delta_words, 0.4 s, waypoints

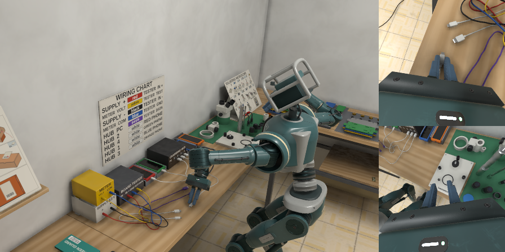R 491 828 2045, -67 74 -5, -7 1 100, 26. L 58 1066 1425, -29 74 -61, -90 1 43, 12. Base. Camera 1087, 2 43 90, 100 -4 0

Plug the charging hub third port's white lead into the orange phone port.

R right 0 L right 49 up 100 away 95 cw 17 close 12 B500500500
